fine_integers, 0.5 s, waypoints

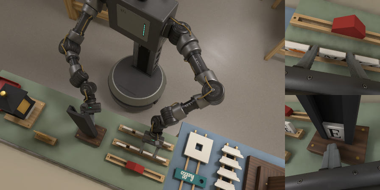R 679 98 49, 63 53 -58, 64 -77 0, 0. L 641 450 48, 67 14 -72, 20 -98 0, 68. Base. Camera 857 448 1227, -38 -16 -91, -54 84 7
67949,9835,4881,-23872,-8607,-12366,0,64145,44970,4790,-28333,-2923,-11314,6805,0,0,0

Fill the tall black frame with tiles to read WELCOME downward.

67921,9827,4914,-23864,-8607,-12372,0,64340,45035,4549,-28327,-2929,-11343,4705,-2,-1,0
